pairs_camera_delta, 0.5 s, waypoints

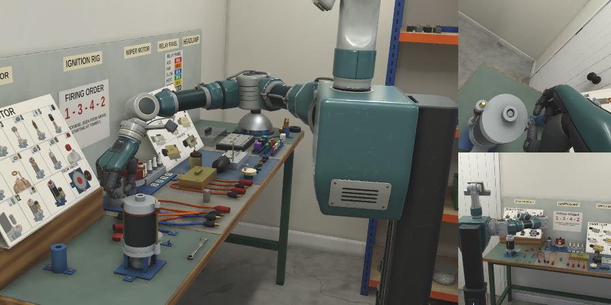R -257 106 1291, -3 96 28, -48 23 -84, 8, tips 17 30 107, 20 63 108, 6 44 72, -10 41 63, -22 40 57. Base. Camera 656, 4 -96 -28

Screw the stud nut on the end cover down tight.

position x=+4 y=+4 z=-3 rotation rx=+2.0 ry=-54.9 rz=-16.2 grip=-1 thumb thumb_x=-1 thumb_y=+1 thumb_z=-1 index index_x=-2 index_y=+0 index_z=+0 middle middle_x=+0 middle_y=+0 middle_z=+2 ring ring_x=+0 ring_y=+0 ring_z=+2 little little_x=+1 little_y=+0 little_z=+3 | base forward=+0 left=+0 turn_left=+0.0
